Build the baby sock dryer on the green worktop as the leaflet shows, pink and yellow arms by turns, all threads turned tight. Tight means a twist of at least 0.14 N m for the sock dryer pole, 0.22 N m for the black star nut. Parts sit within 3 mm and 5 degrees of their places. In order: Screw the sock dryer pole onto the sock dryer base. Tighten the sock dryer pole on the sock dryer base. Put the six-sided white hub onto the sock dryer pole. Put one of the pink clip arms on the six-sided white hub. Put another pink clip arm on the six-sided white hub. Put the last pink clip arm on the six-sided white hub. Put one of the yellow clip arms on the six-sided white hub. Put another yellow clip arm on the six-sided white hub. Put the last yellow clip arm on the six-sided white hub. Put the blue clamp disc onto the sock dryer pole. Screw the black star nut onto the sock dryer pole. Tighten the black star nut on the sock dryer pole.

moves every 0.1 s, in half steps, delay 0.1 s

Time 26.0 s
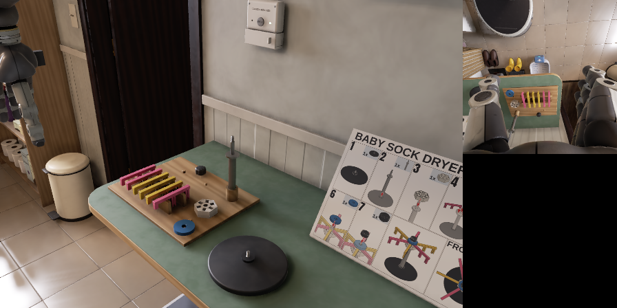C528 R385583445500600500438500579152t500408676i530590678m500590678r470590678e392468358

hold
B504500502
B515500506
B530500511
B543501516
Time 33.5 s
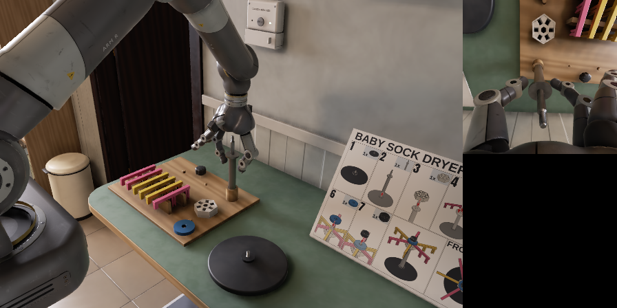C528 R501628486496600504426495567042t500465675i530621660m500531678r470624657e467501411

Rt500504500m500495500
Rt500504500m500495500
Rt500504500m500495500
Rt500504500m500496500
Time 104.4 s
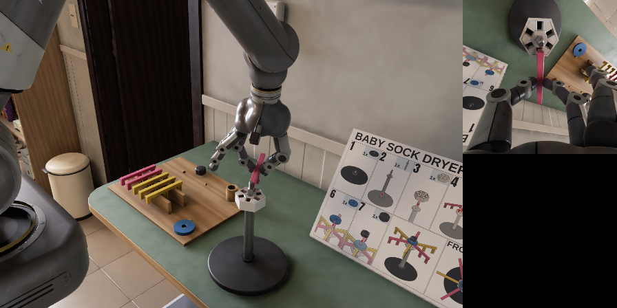C528 R514604437497599517405492530006t500484675i530596676m500513678r470602674e458473378

R503506503492502500500
R501508502
R500510500498500501500
R500510500
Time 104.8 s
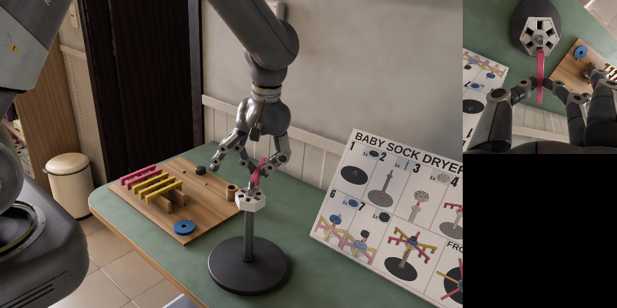C528 R515606437497599512405493531006t500484675i530596676m500513678r470602674e459475380

R500510500
R500508500
R501508502
R501506502
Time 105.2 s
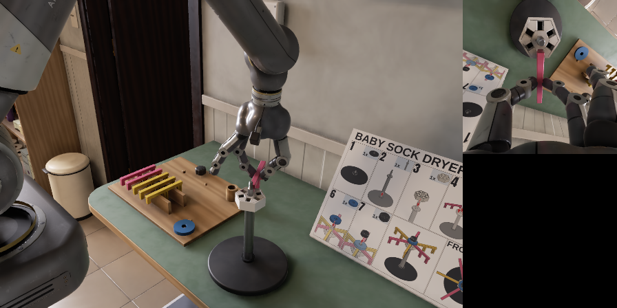C528 R515608437496599511405493531006t500484675i530596676m500513678r470602674e459475381

hold
hold
hold
R501504502
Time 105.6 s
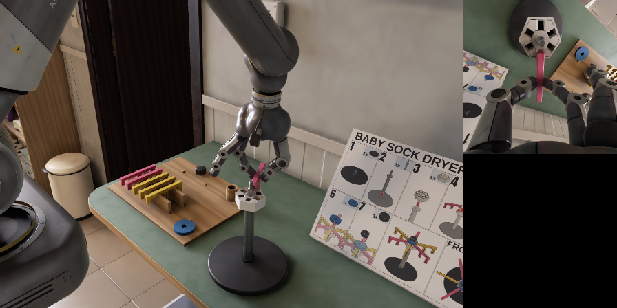C528 R515609437496599511405493531006t500484675i530596676m500513678r470602674e460476381

R501506502
R501506502
R501504502
hold
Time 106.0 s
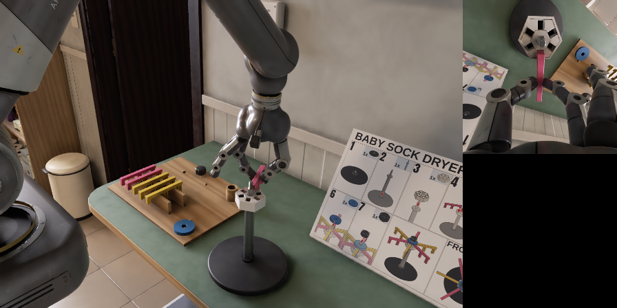C528 R515609437496599511405493531006t500484675i530596676m500513678r470602674e460476381

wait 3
R500500500
R499500498502500499500
R499500498506500498500
R499500498508500498500
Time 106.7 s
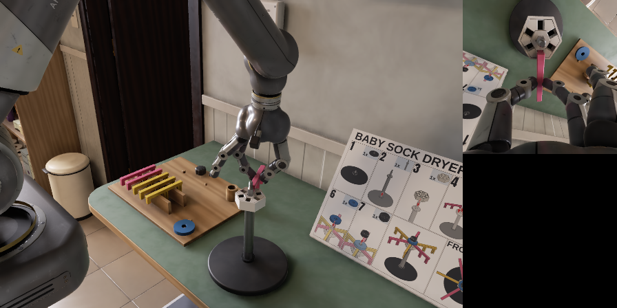C528 R515609437497599512405493531006t500484675i530596676m500513678r470602674e460476381

R499500498510500497500
R499500498510500497500
R499500498510500497500
R499500498510500497500
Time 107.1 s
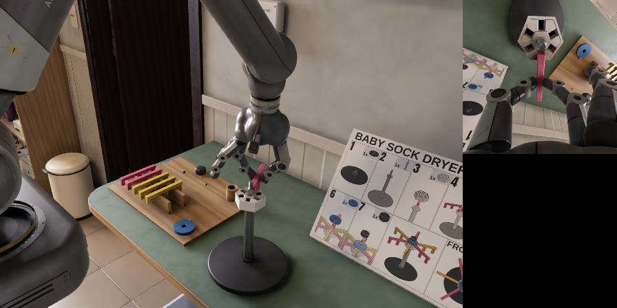C528 R515609437499598519405493530006t500484675i530596676m500513678r470602674e460475378

hold
hold
hold
hold
hold
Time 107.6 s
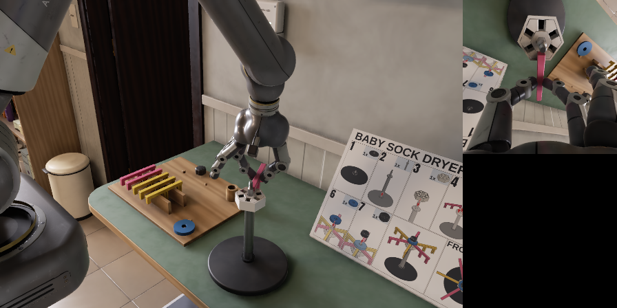C528 R515609437500598522405493530006t500484675i530596676m500513678r470602674e460474376

R500502500t500507498m500489496r500503498
Rt500499500m500499500r500501500
Rt500498500m500501500
Rt500497500m500503500
Rt500497499m500503499
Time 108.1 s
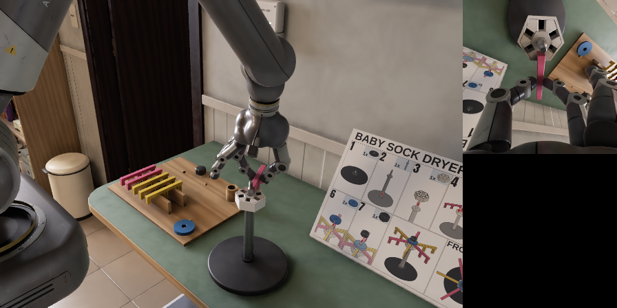C528 R515610437500598522405493530010t500482676i530596676m500515679r470602674e460474376

Rt500496500i500508496m500505500r500506496
Rt500497500i500518490m500504500r500514491
R500494500t500500501i500520488m500501500r500516488
R498472501t500501500i500518488r500515489e479488500
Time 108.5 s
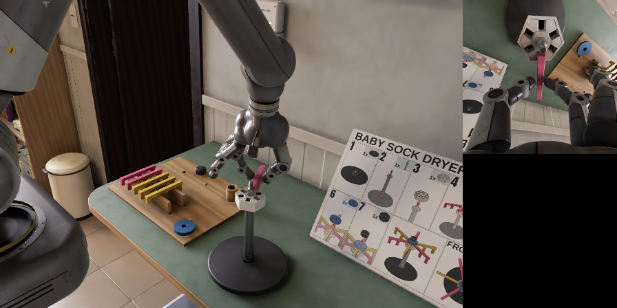C528 R515610437500598522405493530017t500479676i530603672m500519678r470608670e460474376

R490452507500502500500i500513490r500510492
R459446532498506501500i500509493r500506495
R430456555494510502500m500499500r500503497
R411482569494512502500r500502498
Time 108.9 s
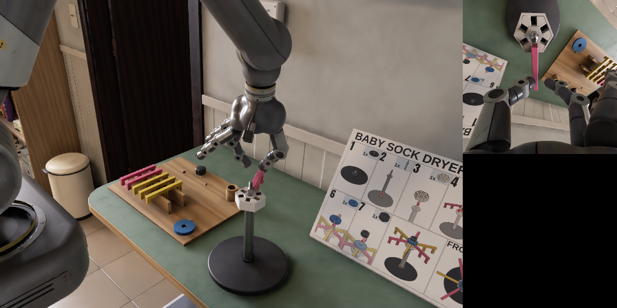C528 R511601440500598522406493532016t500480676i530622659m500519678r470622659e453470375

R404508573494514502500i500501499
R406524572492514502500
R406532572493514504500
R406536572495514504500
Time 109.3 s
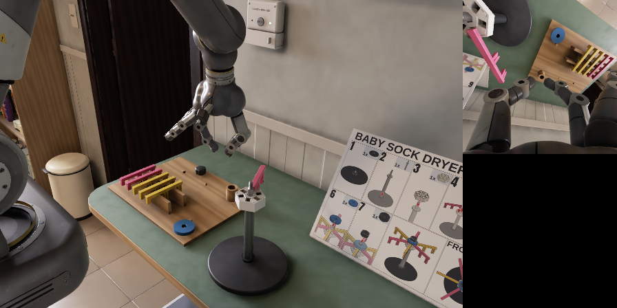C528 R491601455501599517410493542015t500480676i530624657m500518678r470624657e445470383

R410540571495514504500
R409544569495514504500
R411546569495516504500
R409548569495516504500e468536569
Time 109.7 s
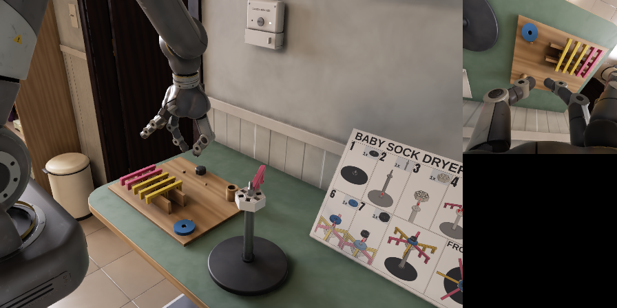C528 R468611473500599511416494554015t500480676i530625657m500518678r470624657e439477400

R411548569497514503500e466540570
R411550567497514505500e467544567
R415552566497514505500
R420552562497512503500
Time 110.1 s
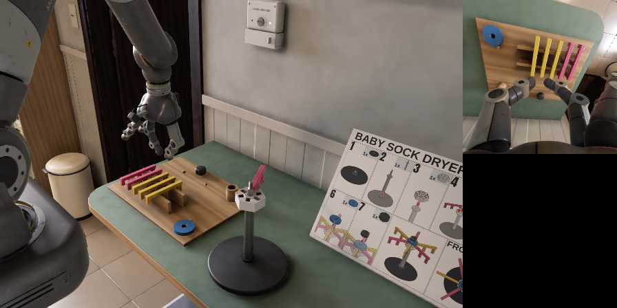C528 R450621486498600507423494563015t500480676i530625657m500518678r470624657e433484412

R425548557497510503500
R437540549499508504500
R450532537501506504500
R468522526501504502500
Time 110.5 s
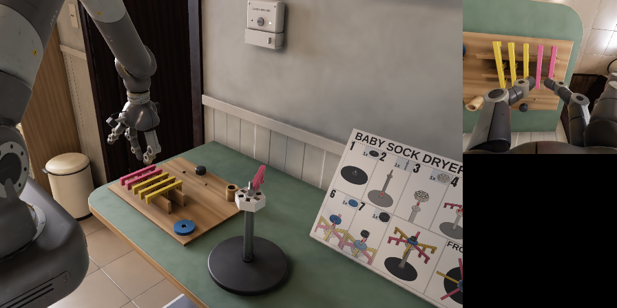C528 R433632499496600504428494570015t500480676i530625657m500518678r470624657e426495425

R480512516
R491504507
hold
hold
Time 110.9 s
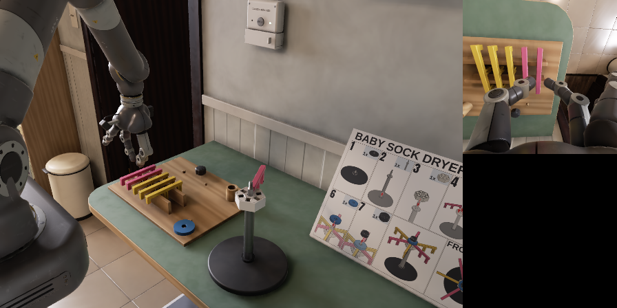C528 R428635503495600504430494571015t500480676i530625657m500518678r470624657e424499428

hold
R500500500500502500500
hold
hold
